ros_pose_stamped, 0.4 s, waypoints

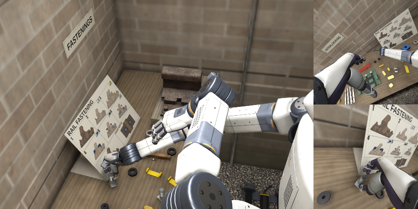R 767 -195 75, 16 18 -97, 75 -66 0, 40, tips 15 19 124, 23 74 126, 6 74 125, -10 40 66, -21 39 59. L 446 -69 503, 0 0 -100, -100 0 0, 96, tips 15 12 123, 21 -106 124, 4 -106 125, -13 -107 122, -28 -104 102. Base. Camera 310 578 1223, 21 -72 -66, -97 -24 -6
right_pose: {position: {x: 0.7670, y: -0.1950, z: 0.0754}, orientation: {x: -0.904, y: -0.411, z: -0.109, w: 0.049}}
right_gripper: {position: 0.0398}
right_thumb: {thumb_x: 0.0151, thumb_y: 0.0192, thumb_z: 0.1244}
right_index: {index_x: 0.0233, index_y: 0.0738, index_z: 0.1255}
right_middle: {middle_x: 0.0064, middle_y: 0.0742, middle_z: 0.1253}
right_ring: {ring_x: -0.0102, ring_y: 0.0403, ring_z: 0.0658}
right_little: {little_x: -0.0212, little_y: 0.0395, little_z: 0.0591}
left_pose: {position: {x: 0.4462, y: -0.0687, z: 0.5031}, orientation: {x: -0.707, y: 0.707, z: 0.000, w: 0.000}}
left_gripper: {position: 0.0960}
left_thumb: {thumb_x: 0.0150, thumb_y: 0.0120, thumb_z: 0.1231}
left_index: {index_x: 0.0211, index_y: -0.1056, index_z: 0.1242}
left_middle: {middle_x: 0.0039, middle_y: -0.1062, middle_z: 0.1253}
left_ring: {ring_x: -0.0126, ring_y: -0.1069, ring_z: 0.1215}
left_little: {little_x: -0.0282, little_y: -0.1044, little_z: 0.1022}
base: {forward: 0.0000, left: 0.0000, turn_left: 0.000}

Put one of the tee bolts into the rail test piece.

right_pose: {position: {x: 0.7671, y: -0.1951, z: 0.0482}, orientation: {x: -0.904, y: -0.411, z: -0.110, w: 0.048}}
right_gripper: {position: 0.0137}
right_thumb: {thumb_x: 0.0151, thumb_y: 0.0325, thumb_z: 0.1244}
right_index: {index_x: 0.0233, index_y: 0.0594, index_z: 0.1256}
right_middle: {middle_x: 0.0063, middle_y: 0.0607, middle_z: 0.1254}
right_ring: {ring_x: -0.0103, ring_y: 0.0403, ring_z: 0.0656}
right_little: {little_x: -0.0209, little_y: 0.0395, little_z: 0.0593}
left_pose: {position: {x: 0.4462, y: -0.0683, z: 0.5031}, orientation: {x: -0.707, y: 0.707, z: 0.000, w: 0.000}}
